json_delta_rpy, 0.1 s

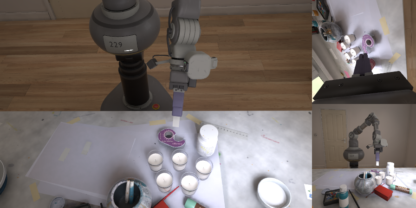R 578 236 106, 57 -8 -82, -81 13 -58, 0. Camera 993 216 637, -64 -6 -77, -4 100 -5

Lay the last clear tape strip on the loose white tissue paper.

{"arm": {"position": {"x": 9.8, "y": -21.1, "z": -0.5}, "rotation": {"roll": 0.2, "pitch": 0.7, "yaw": -0.4}, "grip": 0.05}}
